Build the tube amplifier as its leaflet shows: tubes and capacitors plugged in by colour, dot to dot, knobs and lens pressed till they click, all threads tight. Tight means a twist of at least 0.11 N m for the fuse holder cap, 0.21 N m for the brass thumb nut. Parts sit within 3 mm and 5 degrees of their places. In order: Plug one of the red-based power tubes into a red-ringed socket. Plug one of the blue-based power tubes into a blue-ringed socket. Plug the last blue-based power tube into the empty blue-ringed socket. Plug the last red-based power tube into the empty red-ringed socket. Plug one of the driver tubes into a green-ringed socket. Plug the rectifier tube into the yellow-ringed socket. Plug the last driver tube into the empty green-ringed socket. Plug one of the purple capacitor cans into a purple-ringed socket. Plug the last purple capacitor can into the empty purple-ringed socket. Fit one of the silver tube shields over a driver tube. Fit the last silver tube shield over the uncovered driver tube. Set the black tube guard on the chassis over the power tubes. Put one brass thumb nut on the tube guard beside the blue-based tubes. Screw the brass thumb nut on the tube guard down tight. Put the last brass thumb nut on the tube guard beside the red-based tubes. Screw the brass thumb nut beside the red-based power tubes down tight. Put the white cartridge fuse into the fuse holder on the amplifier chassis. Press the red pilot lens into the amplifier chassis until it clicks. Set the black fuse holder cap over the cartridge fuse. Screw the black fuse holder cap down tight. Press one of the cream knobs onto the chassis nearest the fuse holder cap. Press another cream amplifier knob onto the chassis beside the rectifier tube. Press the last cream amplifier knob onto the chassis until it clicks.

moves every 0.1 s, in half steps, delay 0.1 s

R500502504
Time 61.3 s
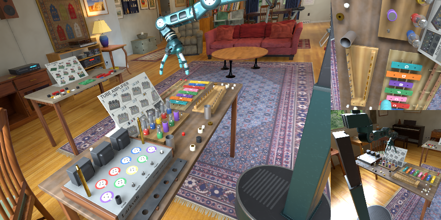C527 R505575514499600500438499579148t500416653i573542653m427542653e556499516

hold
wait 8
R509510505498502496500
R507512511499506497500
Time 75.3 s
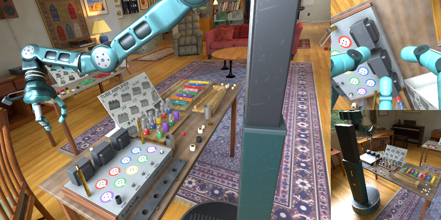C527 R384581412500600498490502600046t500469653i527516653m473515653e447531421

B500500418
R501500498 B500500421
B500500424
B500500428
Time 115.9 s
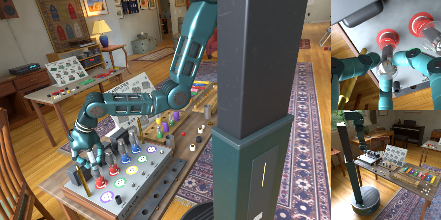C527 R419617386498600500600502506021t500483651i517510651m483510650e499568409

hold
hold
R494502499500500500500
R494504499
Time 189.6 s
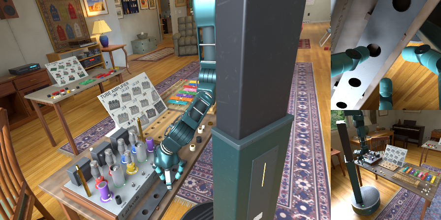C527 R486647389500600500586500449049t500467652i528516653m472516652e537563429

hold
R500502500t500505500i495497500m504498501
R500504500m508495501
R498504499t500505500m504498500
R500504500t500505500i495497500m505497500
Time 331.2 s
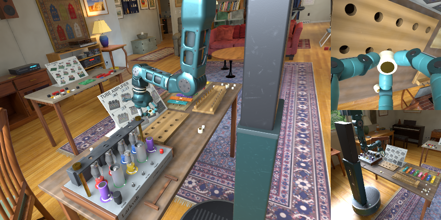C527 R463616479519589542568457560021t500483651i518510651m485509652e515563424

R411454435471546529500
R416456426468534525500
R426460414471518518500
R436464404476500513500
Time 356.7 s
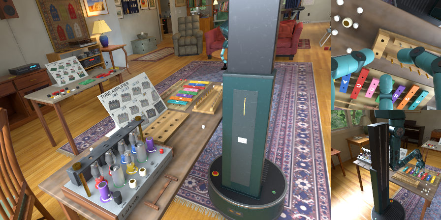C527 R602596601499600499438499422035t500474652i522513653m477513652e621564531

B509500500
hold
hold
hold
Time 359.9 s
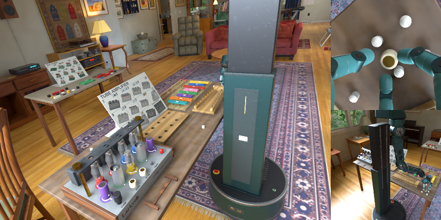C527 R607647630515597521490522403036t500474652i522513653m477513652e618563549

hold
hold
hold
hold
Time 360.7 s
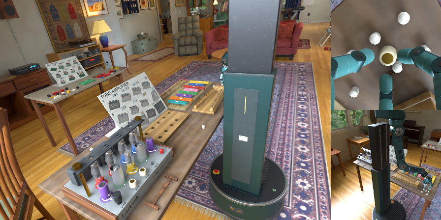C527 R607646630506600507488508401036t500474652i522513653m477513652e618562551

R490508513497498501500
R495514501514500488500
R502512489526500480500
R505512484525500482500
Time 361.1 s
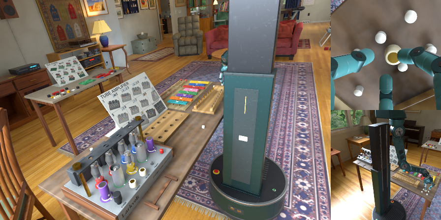C527 R606646632508599509488510401036t500474652i522513653m477513652e617562554

R503508490519500488500
R502508497511500493500
hold
hold
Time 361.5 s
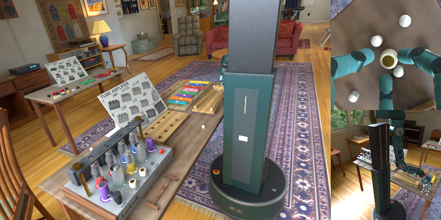C527 R607647630516597521490523403036t500474652i522513653m477513652e617563549

hold
R499498502485500510500
R501490505471500522500
R498486511466500526500
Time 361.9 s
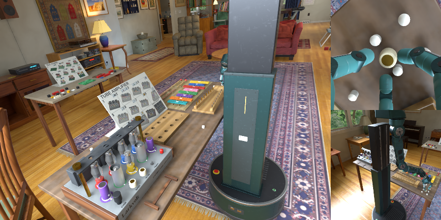C527 R606646630511598514489515402036t500474652i522513653m477513652e618563550

R495496513
R490508513500498500500
R495514501516500489500
R502512489525500482500
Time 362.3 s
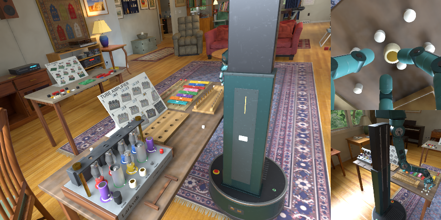C527 R605646633504600505488505401036t500474652i522513653m477513652e618562555

R505512484525500482500
R504510489520500486500
hold
R500506500504500498500
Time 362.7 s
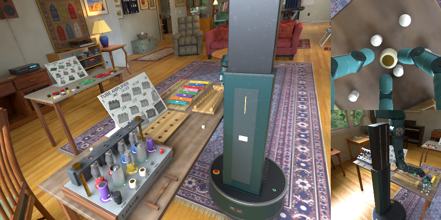C527 R607647630515597520490522403036t500474652i522513653m477513652e618563549

hold
hold
hold
hold
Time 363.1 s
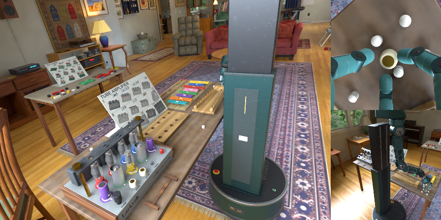C527 R607647630516597521490523403036t500474652i522513653m477513652e618563549

R500508500
R499512502
R499514502
R500516500
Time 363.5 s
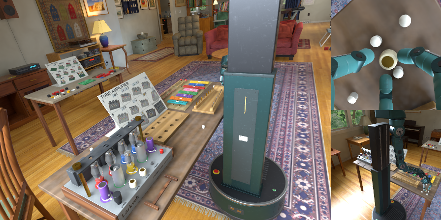C527 R607648630516597521490523403036t500474652i522513653m477513652e617563549

R500516500
R500516500
R499516502
R499516502
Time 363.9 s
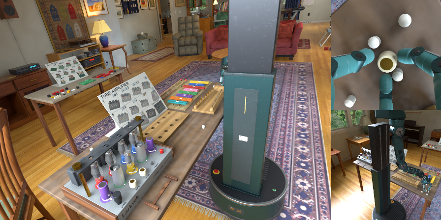C527 R607650630516597521490522403036t500474652i522513653m477513652e617563551

R499512502
hold
hold
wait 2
R499508502
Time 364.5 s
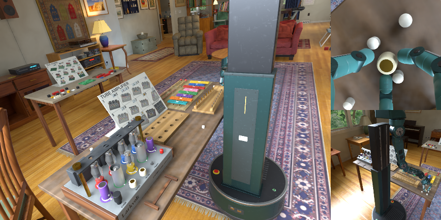C527 R607652630516597521490523403036t500474652i522513653m477513652e616562552

hold
hold
hold
Rt500504500i496498500m503498500
Rt500505500m504498500
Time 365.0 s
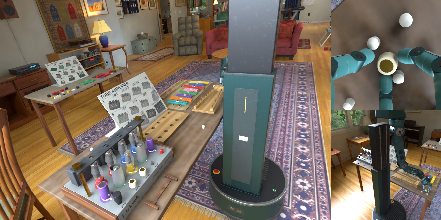C527 R607652630516597521490523403035t500474652i522513653m477513652e616562552

Rt500505500i495497500
Rt500505500i495497500m504498500
Rt500505500i495497500m504498500
Rt500505500i499500500m500500501
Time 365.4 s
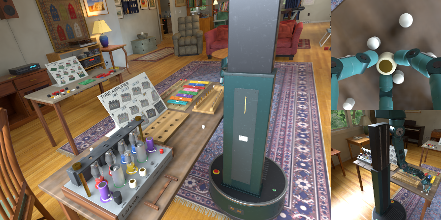C527 R607652630516597521490523403025t500480652i518510653m481511652e616562552

Rt500502499i496498498m503498499
Rt500504497i492495495m507496496
Rt500507496i487493494m512493494
Rt500508496i488493494
hold
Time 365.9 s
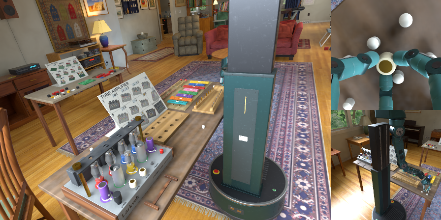C527 R607652630516597521490522403023t500481652i517510652m482510652e616562552

hold
hold
hold
R498506503
R495504509
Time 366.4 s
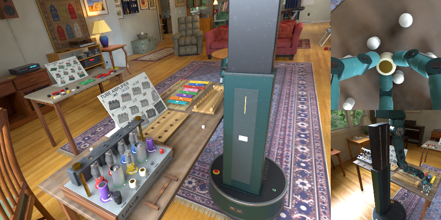C527 R607652630516597521490522403022t500482652i516509652m482510652e616562552

R490504513
R489506514
R490506513
hold
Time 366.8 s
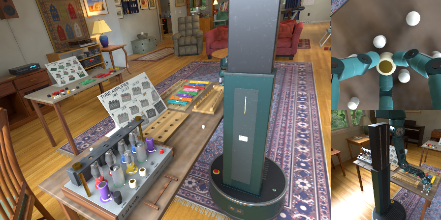C527 R605652632516597521490523403022t500482652i516509652m482510652e615562555

R498506503
hold
hold
Rt500504498i493496497m507496497
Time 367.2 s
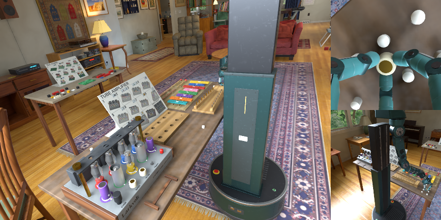C527 R604652633516597521490523403022t500482652i516509652m482510652e614561556

R499504502t500501500i499499500m501499500
R499502502t500499500i501500500m499500500
R500502500497500501500t500498500i501501500m499501500
R502506501488500509500i502501499m498501499
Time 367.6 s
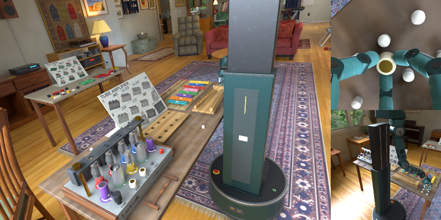C527 R604651633515597521490522403025t500480652i518510653m481511653e614561556

R504508505478500517500t500497500m498501500
R502508508473500521500t500494500i506503500m495503500
R500510507474500520500m496502500
R500508504484500511500t500496500m498501500
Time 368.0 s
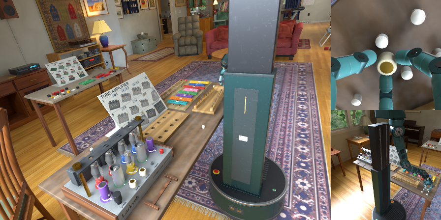C527 R605652633503600505488505401033t500476652i521512652m478513652e616561559

hold
hold
R500502500500500500500
hold
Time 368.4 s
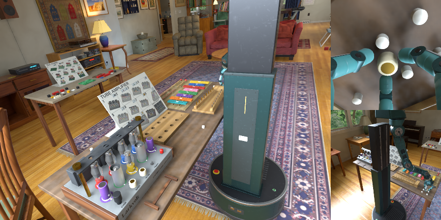C527 R605652633500600500488500401038t500473652i524514653m476514652e616560562

hold
R497508501t500502501i497498500m502499500
R497508498t500504501i495497500m504498500
R498508499t500504500
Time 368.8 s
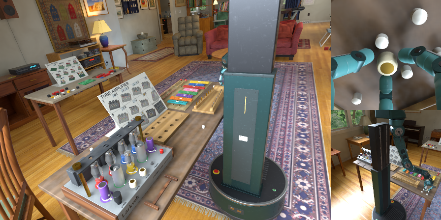C527 R605653633500600500488500401036t500474653i523513653m477513652e616560562

Rt500506500i495497500m504498500
Rt500506500i495497500m504498500
Rt500505500i495497500m504498500
Rt500501499i498499499m501500499
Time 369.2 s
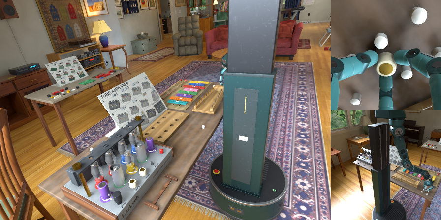C527 R605653633500600500488500401025t500480653i518510653m481511653e616560563

Rt500509495i488493493m511493494
Rt500518491i477487486m522487487
R499502502t500524487i471483479m529483481
R499490502i472484481
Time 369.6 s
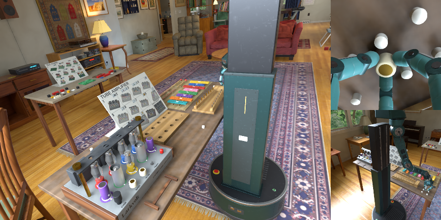C527 R605653633500600500488500401021t500481652i516509652m482510652e616560563

R499474502
R499454502
R500438500m527484482
R500430500
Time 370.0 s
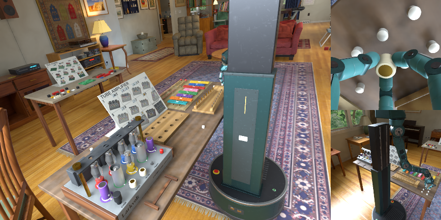C527 R605645633500600500488500401020t500482652i515509651m483510652e617561558

R500434500
R499448502
R499466502
R500484500
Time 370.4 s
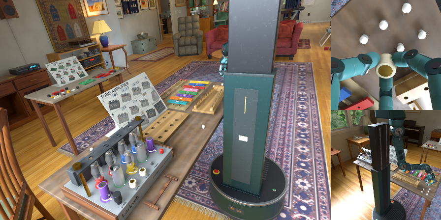C527 R604631633500600500488500401020t500482652i515509651m483510652e618562553

hold
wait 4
R499502502
R499500502i474485482m527483481
hold
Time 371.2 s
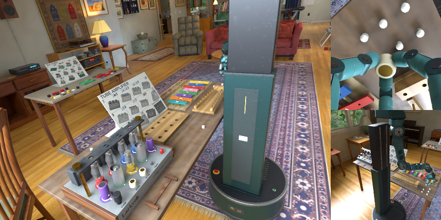C527 R604630633500600500488500401020t500482652i515509651m483510652e619562552

hold
hold
B498500500
B493500500
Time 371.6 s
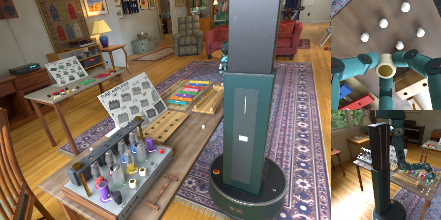C527 R604629633500600500488500401020t500482652i515509651m483510651e619562552

B485500500
R499502497 B477500501
B469500501
B462500501
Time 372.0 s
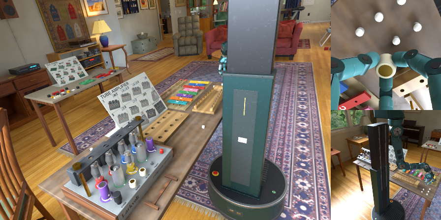C527 R602630629500600500488500401020t500482652i515509651m483510651e615562548

B455500501
B449500502
B443500502
B439500502
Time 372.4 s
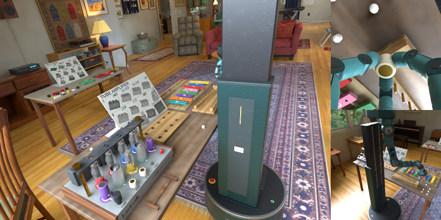C527 R590630610501600500489500401020t500482652i515509651m483510651e605562533

B435500502
B433500502
Ri474486483m527483482 B430500502
Ri474486483m527483482 B428500502
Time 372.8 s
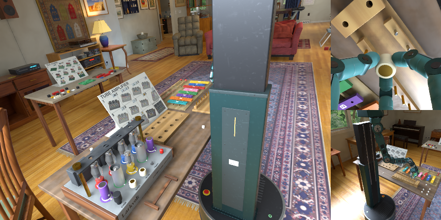C527 R576630589500600500489500401020t500482652i515509651m483510651e591562512

Ri474486483m527483481 B428500503
Ri474486483m527483481 B430500502
Ri474486483m527483481 B431500502
Ri474486483m527483481 B433500502
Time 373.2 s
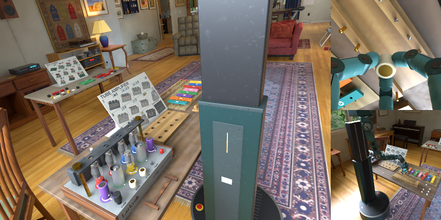C527 R559629560501600501490501401020t500482652i515509651m483510651e574562485

Ri474486483m527483481 B436500502
Ri474486483m527483481 B440500502
Ri474486483m527483481 B445500502
Ri474486483m527483481 B450500502
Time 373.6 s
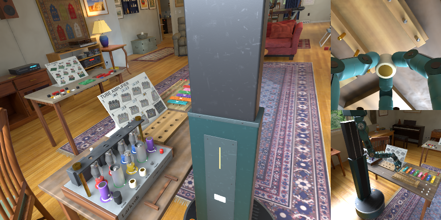C527 R545631539500600500490500401020t500482652i515509651m483510651e560562460

Ri474486483m527483481 B456500501
Ri474486483m527483481 B464500501
Ri474486483m527482481 B471500501
Ri474486483m527482481 B479500501
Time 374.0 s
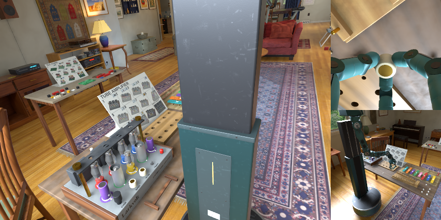C527 R533629520501600501491501400020t500482652i515509651m483510651e550562441

Rt499522488i474486483m527482481 B487500500
Rt499522488i474486483m527482481 B495500500
Rt499522488i474486483m527482481 B500500507
Rt499522488i474486483m527482481 B501500520
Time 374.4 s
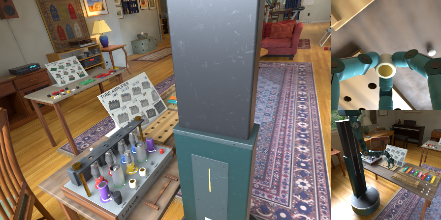C527 R531630516500600500491500400020t500482652i515509651m483510651e547562435

R498498499t499522488i474486483m527482481 B500500536
R497500501t499522488i474486483m527482481 B500500549
Rt499522488i474486483m527482481 B500500559
Rt499522488i474486483m527482481 B500500567
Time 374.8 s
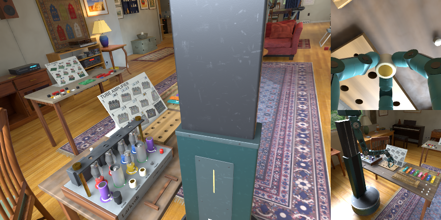C527 R520630514500600500500500400020t500482652i515509651m483510651e544562436

Rt499522488i474486483m527482481 B500500572
Rt499522488i474487483m527482481 B500500573
Rt499522488i474487483m527482481 B500500570
Rt499522488i474487483m527482481 B500500565
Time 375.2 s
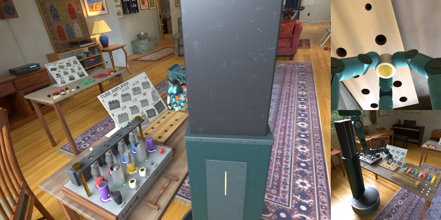C527 R497630507500600500521500402020t500482652i515509651m483510651e537562436

R500500500t499522488i474487483m527482481 B500500558
Rt499522488i474487483m527482481 B500500547
Ri474487483m527482481 B500500533
R502500501i474487483m527482481 B500500518
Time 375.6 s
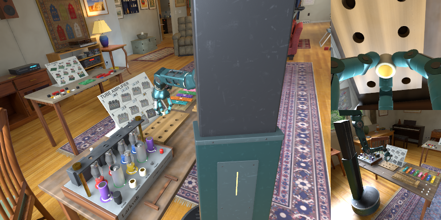C527 R479630498500600500538500408020t500482652i515509651m483510651e531562434

Rt499522488i474487484m527482481
Rt499522488i474487484m527482481
R502500501t499522488i474487484m527482481
Rt499522488i474487484m527482481
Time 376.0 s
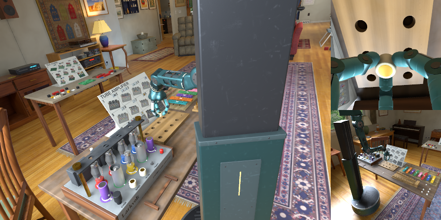C527 R476630496500600500541500409020t500482652i515509652m483510651e530562434

Rt499522488i474487484m527482481
Rt499522488i474487484m527482481
Rt499522488i474487484m527482481
Rt499522488i474487484m527482481
Rt499522488i474487484m527482481
Rt499522488i474487484m527482481
R501494494t499522488i474487484m527481481
R506482482t499522488i474487484m527481481
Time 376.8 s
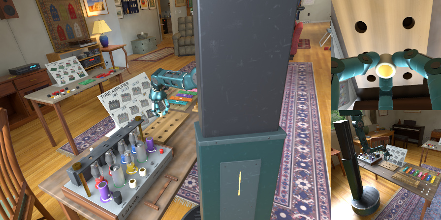C527 R476630496500600500541500409020t500482652i515509652m483510651e530562434

R511476462500502500500t499522488i474487484m527481481
R518476439500506500500t499522488i474487484m527481481
R522480413500508500500t499522488i474487484m527481481
R522484392500508500500t499522488i474487484m527481481
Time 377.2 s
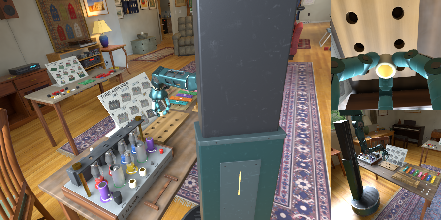C527 R479626488500600500539500408020t500482652i515509652m483510651e535563428

R518490380498510499500t499522488i474487484m527481481
R510496378498512499500t499522488i474487484m527481481
R501500377497512501500t499522487i474487484m527481480
R492500377497512501500t499522487i474487484m527481480
